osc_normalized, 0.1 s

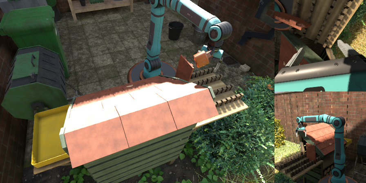R 352 479 1011, 0 0 -100, 0 100 0, 110. Base. Camera 1204 502 1630, -57 -34 -75, -51 86 0

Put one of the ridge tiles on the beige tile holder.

[0.020, 0.006, 0.043, -0.019, 0.005, 0.028, -0.27, 0.000, 0.000, 0.000]
